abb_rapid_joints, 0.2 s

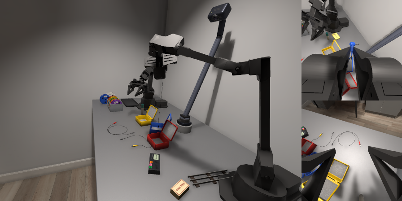R joints 59 -31 140 -36 31 -125, 279 -230 184, 61 42 -67, 51 -86 -7, 66. L joints 56 14 62 51 87 124, 186 1 359, -53 -60 -59, -82 53 20, 5. Camera 532 647 408, -39 -88 -27, -92 39 7
T_ROB_R: MoveAbsJ [58.8,-31.0,139.5,-36.2,31.4,-125.4], vmax, fine, tool0;
T_ROB_R: g_MoveTo 66.0;
T_ROB_L: MoveAbsJ [55.9,13.5,62.1,51.4,87.4,124.5], vmax, fine, tool0;
T_ROB_L: g_MoveTo 5.0;

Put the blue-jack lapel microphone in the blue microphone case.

T_ROB_R: MoveAbsJ [56.8,-30.6,138.3,-30.8,32.6,-131.1], vmax, fine, tool0;
T_ROB_L: MoveAbsJ [55.8,12.0,69.6,51.7,83.9,119.5], vmax, fine, tool0;
T_ROB_L: g_MoveTo 0.1;
